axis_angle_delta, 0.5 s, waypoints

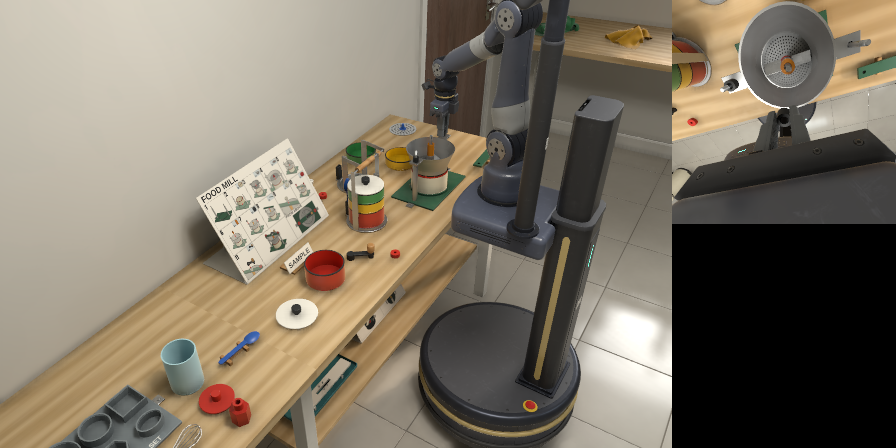R 331 -100 252, 0 1 -100, 1 -100 -1, 19. Base. Camera -469 1530 1182, 50 -64 -59, -81 -58 -5

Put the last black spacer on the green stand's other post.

position: 4.9 -12.0 2.1; rotation: -0.61 -0.37 0.70 1.0; gripper: 0.0
base: 0.0 0.0 0.0
